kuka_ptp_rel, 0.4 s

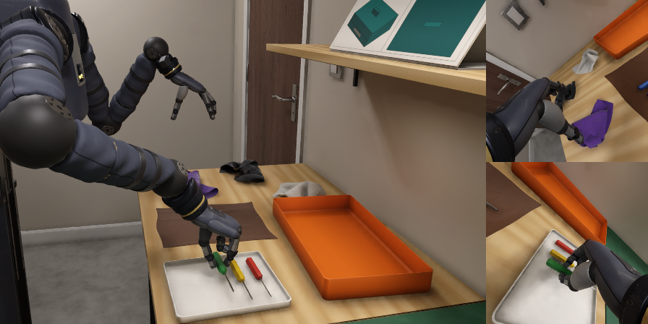R joints 29 73 -72 122 13 -46 73, 409 -300 42, 0 0 -100, 100 7 0, 5, tips 16 32 124, 16 60 125, 7 45 63, -10 42 56, -22 42 51. L joints 12 31 -2 142 29 -110 27, 413 252 240, 0 0 -100, -100 0 0, 96, tips 15 12 123, 21 -106 124, 4 -106 125, -13 -107 122, -28 -104 102. Torso joints 773. Base. Camera 265 -1173 520, 20 94 -28, 98 -20 2

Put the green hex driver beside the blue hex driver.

R: PTP_REL {A1 1.71, A2 -1.12, A3 0.83, A4 3.33, A5 2.16, A6 -4.91, A7 -1.07}
R: GRIP(0.0)
